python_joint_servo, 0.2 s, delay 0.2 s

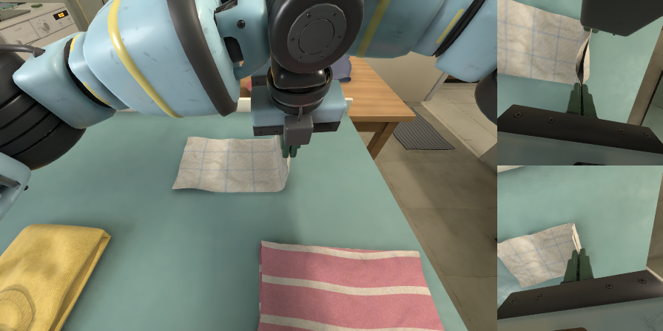R joints 142 10 -94 65 -77 101 55, 601 -70 905, -4 -10 -99, 0 -100 10, 2. L joints 132 4 -75 94 83 -99 88, 493 -72 907, 23 -10 -97, -3 -99 10, 2. Torso joints 251. Base. Head 0 48. Camera 239 -2 1149, 67 0 -74, 0 -100 0
right.servo_j([2.485, 0.180, -1.644, 1.142, -1.340, 1.764, 0.963])
right.gripper.move(0.002)
left.servo_j([2.305, 0.075, -1.315, 1.636, 1.457, -1.720, 1.528])
left.gripper.move(0.002)
torso.move(0.251)
base.move(0.000, 0.000, 0.000)
head.move(0.000, 0.839)

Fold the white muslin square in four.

right.servo_j([2.485, 0.177, -1.645, 1.141, -1.341, 1.765, 0.962])
right.gripper.move(0.000)
left.servo_j([2.305, 0.077, -1.314, 1.638, 1.457, -1.719, 1.528])
left.gripper.move(0.000)
base.move(0.000, 0.050, 0.000)
